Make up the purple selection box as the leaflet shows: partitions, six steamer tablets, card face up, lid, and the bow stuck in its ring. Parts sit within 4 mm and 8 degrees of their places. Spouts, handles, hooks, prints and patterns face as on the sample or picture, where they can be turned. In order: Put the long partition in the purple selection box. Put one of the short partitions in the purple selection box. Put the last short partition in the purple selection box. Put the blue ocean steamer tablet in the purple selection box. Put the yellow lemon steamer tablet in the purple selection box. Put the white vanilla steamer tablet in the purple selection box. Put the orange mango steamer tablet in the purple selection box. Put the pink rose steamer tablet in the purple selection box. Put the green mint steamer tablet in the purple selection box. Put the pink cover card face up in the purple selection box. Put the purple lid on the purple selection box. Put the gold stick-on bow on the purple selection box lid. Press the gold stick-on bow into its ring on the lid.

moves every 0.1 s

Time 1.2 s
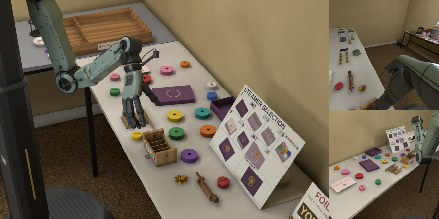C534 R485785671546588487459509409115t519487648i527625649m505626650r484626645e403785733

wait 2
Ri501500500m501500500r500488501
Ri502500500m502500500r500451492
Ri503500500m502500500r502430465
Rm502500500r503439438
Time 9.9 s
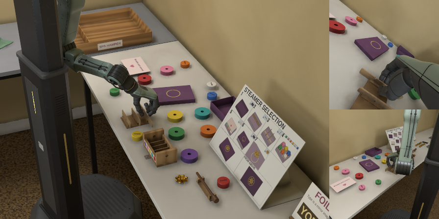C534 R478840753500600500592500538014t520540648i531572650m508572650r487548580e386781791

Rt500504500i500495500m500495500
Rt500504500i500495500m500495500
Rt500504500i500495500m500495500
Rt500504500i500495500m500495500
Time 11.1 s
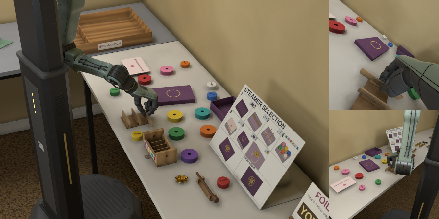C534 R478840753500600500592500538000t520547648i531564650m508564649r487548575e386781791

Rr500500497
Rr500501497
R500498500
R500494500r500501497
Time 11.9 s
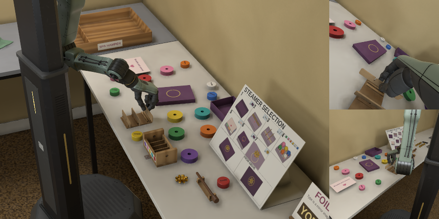C534 R479831753500600500592500538000t520546648i531564650m508564650r487550568e386781791

R523471501r500502499
R540479501501500500500
R551487502501499499500
R554492502
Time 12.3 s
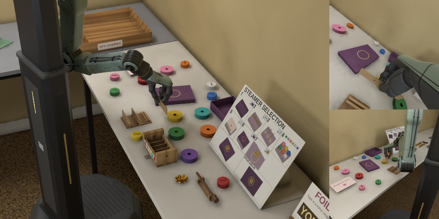C534 R497823754500600500592500539000t520546648i531564650m508564650r487552567e395785778

R554495502
R553497502501500499500
R553498503501500498500
R554499502
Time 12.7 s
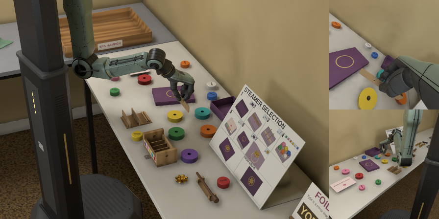C534 R521821755501600501592499539000t520546648i531564650m508564650r487552567e414788768

R555501502501500498500
R555502502501499498500
R554503502
R553503502500500498500
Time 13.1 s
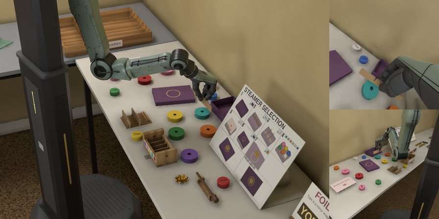C534 R545822757502600502592498540000t520546648i531564650m508564650r487552567e435786762

R553504501500500498500
R553506501500500498500
R549508501500500498500
R542509501500500498500
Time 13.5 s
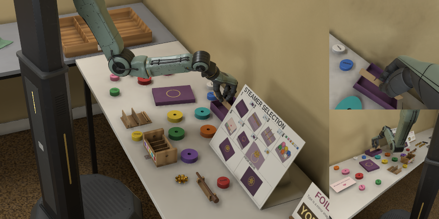C534 R567825758503600502591497540000t520546648i531564650m508564650r487552567e454780758

R532507500
R521505500500500498500
R511504500
hold
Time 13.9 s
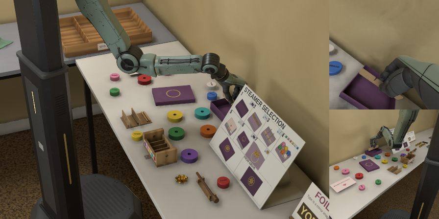C534 R575827758504600502591495540000t520546648i531564650m508564650r487552567e463775757

hold
hold
hold
R499504499501500499500
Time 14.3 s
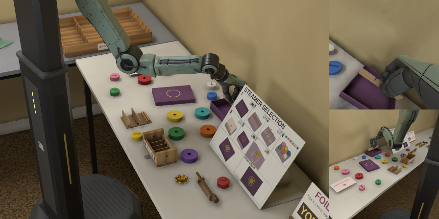C534 R575827758505600503591495540000t520546648i531564650m508564650r487552567e463775757

R499508498
R499510498501500499500
R500508499
R500508500
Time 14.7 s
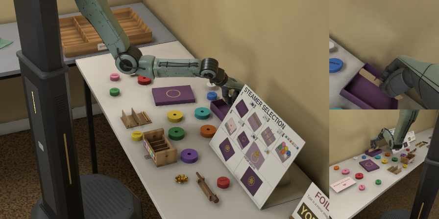C534 R575831757506600504591493540000t520546648i531564650m508564650r487552567e462776757

R500509500
R499513500
R500516500
R500515500
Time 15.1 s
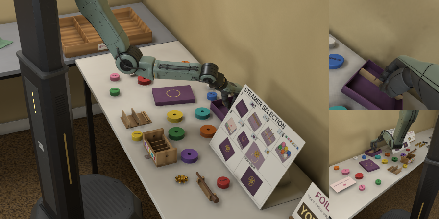C534 R575837757506600504591493540000t520546648i531564650m508564650r487552567e462776757

R500512500
R499508500
R500505500
hold
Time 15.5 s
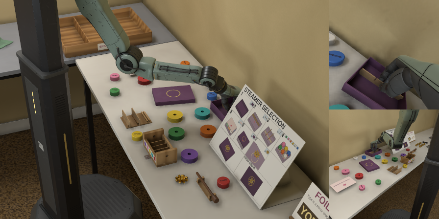C534 R575840757506600504591493540000t520546648i531564650m508564650r487552567e462775757

hold
hold
Rt501506498i499497499m500497499
Rt500499500i500499500m500499500
Ri500501500m500501500
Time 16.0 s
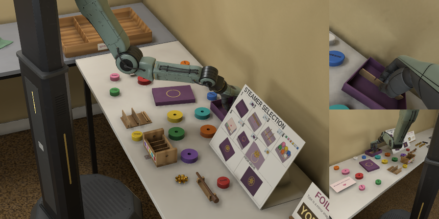C534 R575840757506600504591493540000t520545649i531564650m508564650r487552567e462775757

hold
Rt500500499i500502500m500502500
Rt500499500
Rt500495500i500506500m500506500r500500501
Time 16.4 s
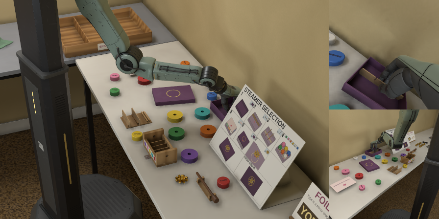C534 R575840757506600504591493540003t520544648i531566650m508566650r487552567e462775757

Rt500493501i500508500m500508500r500498505
Rr500499506
Rt500498500r500499506
Rr500499506
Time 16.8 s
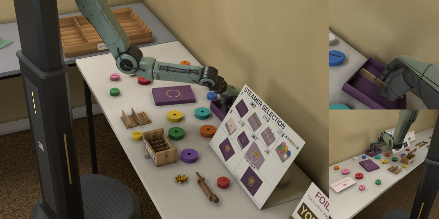C534 R575840757506600504591493540016t520538649i531574650m508574650r487551574e462775757

Rr500498505
Ri499500500r500498505
hold
hold
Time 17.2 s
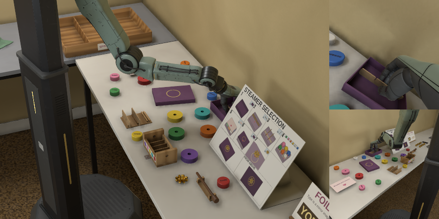C534 R575840757506600504591493540016t520539649i530574650m508574650r487548579e462775757

R500494501
R499487500
R497477500501499500500
R493470499502500501500t500498500i500501500m500501500
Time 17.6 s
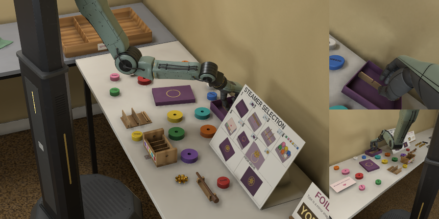C534 R574833757506600505591493541016t520539649i530574650m508574650r487548580e461776757

R478474496506500503500i500502500m500502500
R460485492510500505500
R450494490511500506500
R447499490511500507500
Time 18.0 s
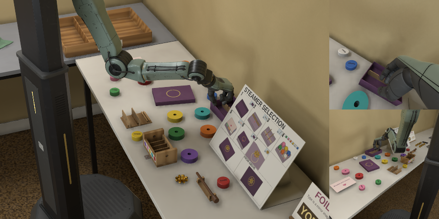C534 R556826755500598518592493539020t519537649i530576650m508576650r487548580e452780756

R447502491511500507500
R448503492510500506500
R447503492507500505500
R446502492505500504500
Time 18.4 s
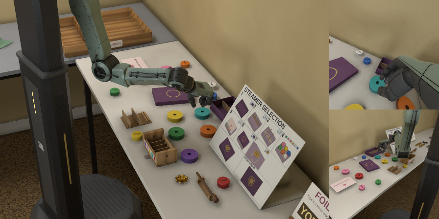C534 R533827751493595530592495538020t519537649i530576650m508576650r487548580e437785757

R446502493
R446502493500500502500
R446502493497500502500
R446501494495499501500
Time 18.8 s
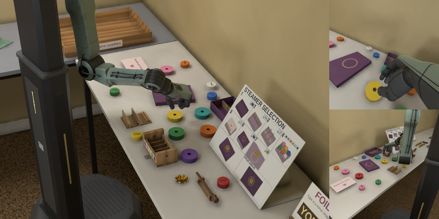C534 R510827748492596528593496538020t519537649i530576650m508576650r487548580e420788763

R446501495493499499500
R445502495491500498500
R445502495489500498500
R447501495488500498500
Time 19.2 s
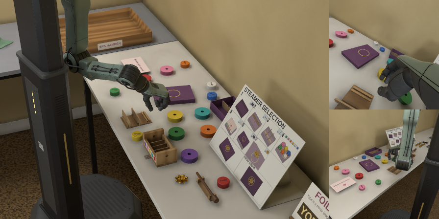C534 R486828745497599514593497538020t519537649i530576650m508576650r487548580e404787778

R453502496489500498500
R460502497490500498500
R472501497492500499500
R482501498495500500500
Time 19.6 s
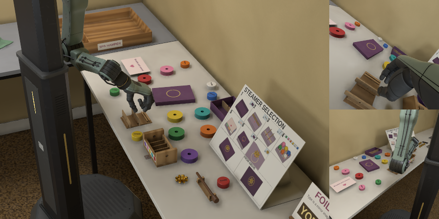C534 R471828743501600502593499537020t519537649i530576650m508576650r487548580e395782794

hold
R497501499
hold
R500501500
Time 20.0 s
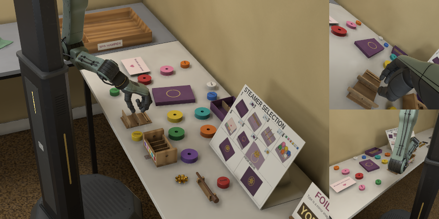C534 R470828743500600501593500538020t519537649i530576650m508576650r487548580e395782796

hold
R500506501499499500500
R501513501
R501520501
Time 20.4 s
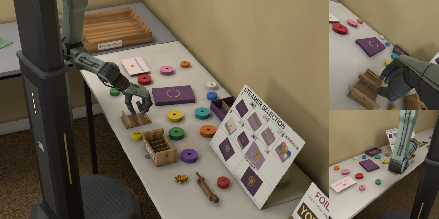C534 R470832743500600500592500538020t519537649i530576650m508576650r487548580e394781796

R500524501
R500521501
R500514500
R500506500
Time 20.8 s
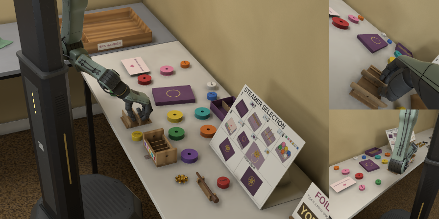C534 R470840743500600500592500539020t519537649i530576650m508576650r487548580e394781797

hold
hold
Rt500502500i500497500m500498500
Rt500505500i500494500m500494500
Ri500494500
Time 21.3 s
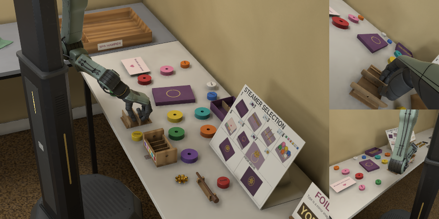C534 R470840743500600500592500538013t520540649i530572650m508572650r487548580e394781797

Rt500505500i500494500m500494500
Rt500504500i500494500m500494500
Rt500504500i500494500m500494500
Rt500504500i500494499m500494499
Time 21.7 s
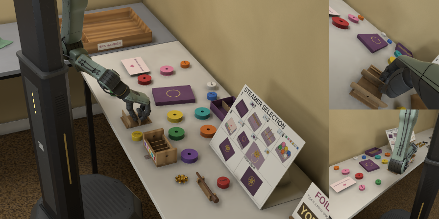C534 R470840743500600500592500538002t520544649i531565651m508565650r487548580e394781797

Rt500504500
Rt500504499m500498499
Rt501510496i499495498m500496498r500500497
Rt502517494i498492497m499493496r500500496
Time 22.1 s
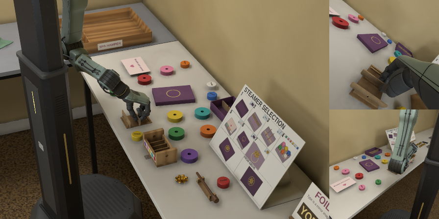C534 R470840743500600500592500538000t520546648i531564650m508564650r487548578e394781797

Rt502517493i498491496
Rt502517494i498490496m499492496r500500496
hold
Rr500500497
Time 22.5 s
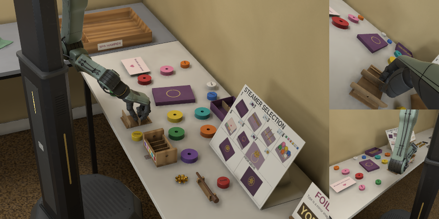C534 R470840743500600500592500538000t520546648i532563650m508563649r487548574e394781797

Rr500501497
hold
Rr500501497
R500496500
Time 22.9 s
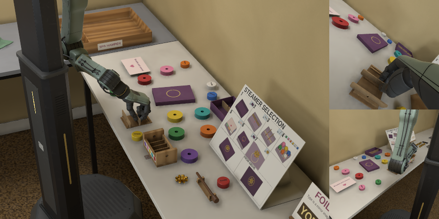C534 R470840743500600500592500538000t520546648i532563650m508563649r487550570e394781797

R500492500r500501497
R500487500
R501482499
R505475497500502500500r500501499
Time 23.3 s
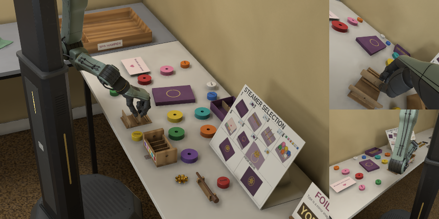C534 R471833743500600500593500538000t520546648i532563650m508563650r487551568e394781796

R511468495500505500500
R523470489500510500500
R533476483501515500500
R539481481501518499500
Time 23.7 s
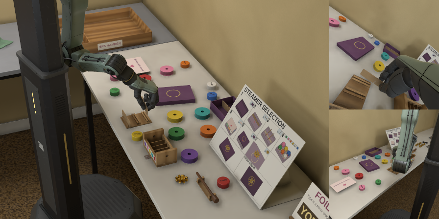C534 R482821738500600500598500521000t520546648i532563650m508563650r487551567e396784789

R541486481500518499500
R541490482499518499500
R541492483499519498500
R541494486500519498500
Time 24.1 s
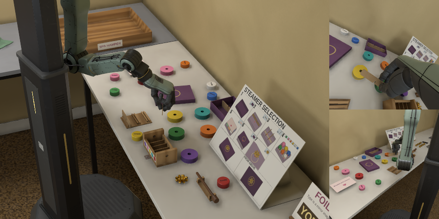C534 R500817730501600500600499493000t520546648i532563650m508563650r487551567e402787777

R542496487500518499500
R543497488499518499500
R544499490499518499500
R544501493499518499500
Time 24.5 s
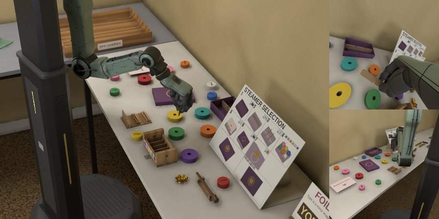C534 R519816725501600499594499466000t520546648i532563650m508563650r487551567e414788768

R544501496499519498500
R545502499499519498500
R545504503499518499500
R545505507499518500500
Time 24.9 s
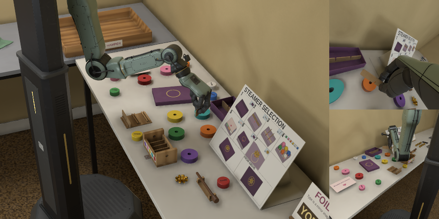C534 R539817726502600498581497441000t520546648i532563650m508563650r487551567e429787763

R545506512499518499500
R544508517499518499500
R542510522499518499500
R540511528499518499500
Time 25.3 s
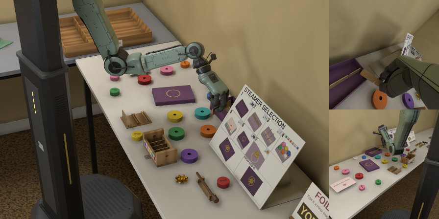C534 R558820734502600496561496421000t520546648i532563650m508563650r487551567e448782764

R538513532499517499500
R531513530499515500500
R523513526500512500500
R515510519500508499500
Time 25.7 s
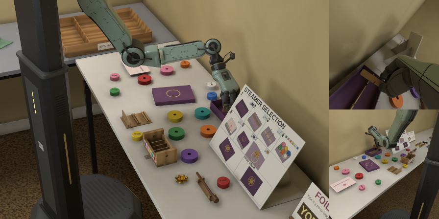C534 R571826746501600495544495410000t520546648i532563650m508563650r487551567e466774770

R508506512500505499500
R503502506
hold
R500500500
hold
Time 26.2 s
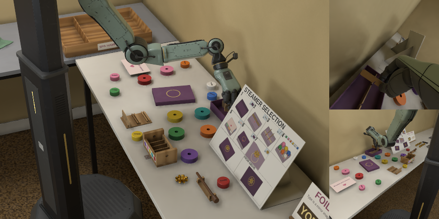C534 R572827749502600495541495409000t520546648i532563650m508563650r487551567e469772771

R500501500
R499504499499501499500
R499508499499502498500
R499509499499501499500
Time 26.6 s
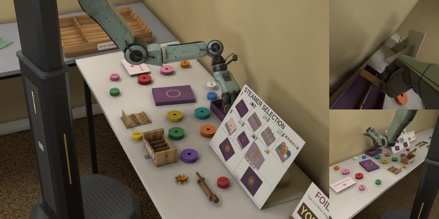C534 R572830748503600494539493408000t520546648i532563650m508563650r487551567e468773771

R499508499
R500508500
R500508500
R500509500
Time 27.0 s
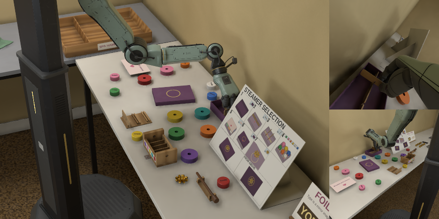C534 R572833748503600493539493408000t520546648i532563650m508563650r487551567e469772772

R500510500
R500510500
R499509500
R499508500
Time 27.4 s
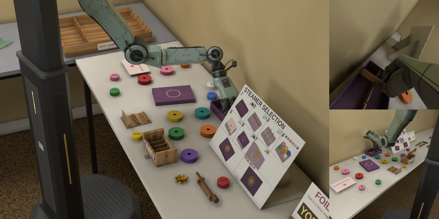C534 R572837748503600493539493408000t520546648i532563650m508564650r487551567e469772772

R500507500
Rt503517493i497490496
hold
hold
R500505500
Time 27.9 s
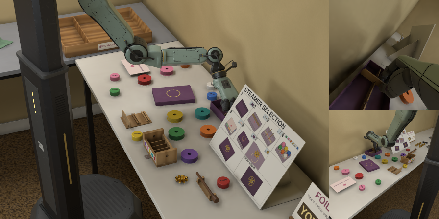C534 R572838748503600493539493408000t520546648i531562650m508564650r487551567e469772771

R500506501
R499508501
R500508500
R500508500
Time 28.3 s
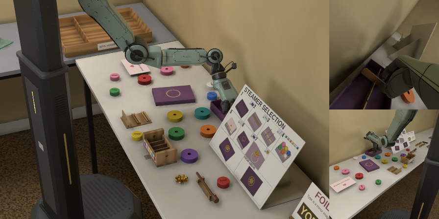C534 R572839748504600493539493408000t520547648i531562650m508564650r487551567e469772772

R499508500t503513496i498493497m500494497
Rt501504499i499498499m500498499
R500507500t500499500i500501500m500501500
hold
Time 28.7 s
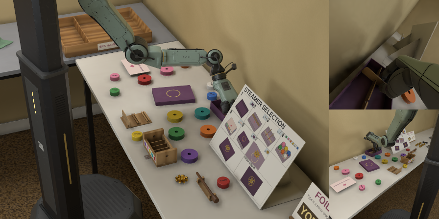C534 R572841748503600494539493408000t520545648i531563650m508564650r487551567e470772772

R499504500499500500500t500499500i500501500m500501500
Rm500501500
Rt500497500i500503500m500503500
R500499500t500493500i500509500m500508500r500499504
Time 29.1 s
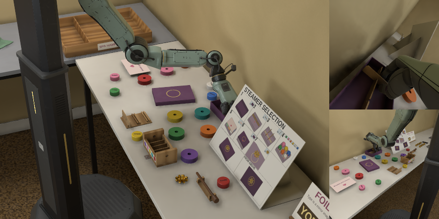C534 R572842748503600493539492408003t520544648i531565650m508566650r487551567e469772772

Rt500492501i500509500r500497507
Rt500495501r500497508
Rt500499501r500499507
Rt500502500r500500505
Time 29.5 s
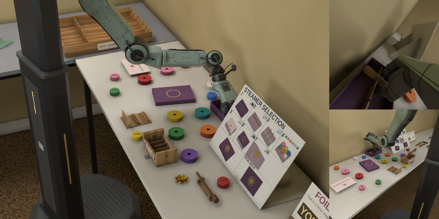C534 R572842748503600493539492408018t519537649i531574650m508574650r487548576e469772772

Rt500502500r500500504
hold
hold
R500496500
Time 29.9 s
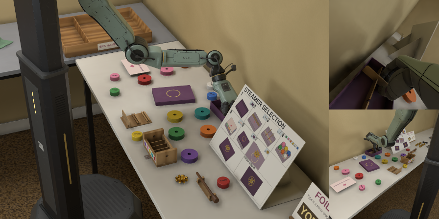C534 R572841748503600493539492408016t519539649i531574650m508574650r487548580e469772772

R500491500
R500485500
R500479500
R500476500
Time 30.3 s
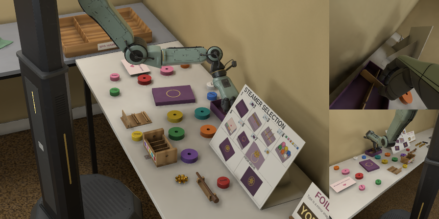C534 R572835748504600493539492408016t519539649i531574650m508574650r487548580e468773772

R500477500
R500483500
R500489500
R500495500
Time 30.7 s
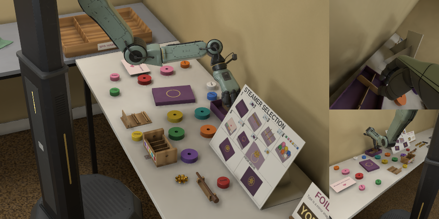C534 R572827748504600493539492408016t519539649i531574650m508574650r487548580e468773772

hold
hold
R503501502t500502500i499498500m500498500
R506502503t500505500i499495500m500495500
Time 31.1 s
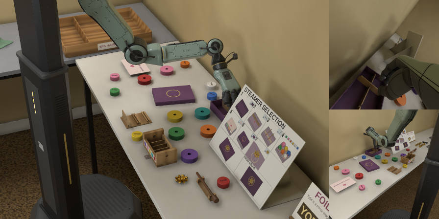C534 R573827748504600493539492408014t519540649i531573650m508573650r487548580e469772772

R510504504t500505500m500495500
R512506505t500505500i500495500m500494500
R511504505t500505500i500495500m500494500
R507502503t500505500i500495500m500494500
